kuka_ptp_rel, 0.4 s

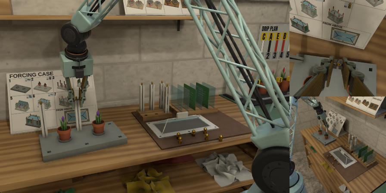R joints 3 28 101 -18 35 44, 864 -110 168, 29 -20 -94, -56 -83 0, 21. Torso joints 18. Camera 74 658 550, 47 -83 -32, -87 -49 1

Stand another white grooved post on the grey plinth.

PTP_REL {A1 -0.10, A2 0.15, A3 -0.26, A4 -0.23, A5 0.44, A6 0.10}
GRIP(37.6)
